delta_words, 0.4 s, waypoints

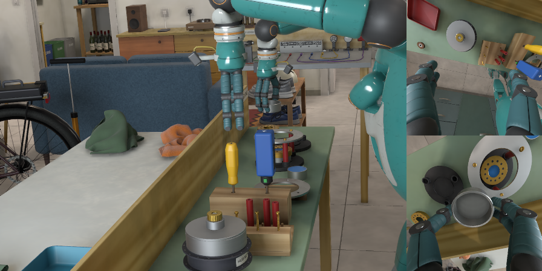R 176 464 2031, 0 100 1, -51 1 -86, 64, tips 0 -44 146, 12 37 147, -12 36 147. L 42 307 1283, 1 100 0, 7 0 100, 126, tips 0 75 145, 12 -74 147, -12 -74 147. Base. Camera 637, -2 26 96, 100 7 0

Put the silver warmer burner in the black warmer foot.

R right 57 down 78 away 79 cw 6 close 15t500518498i500485498m500486498 L up 1 tipaway 0
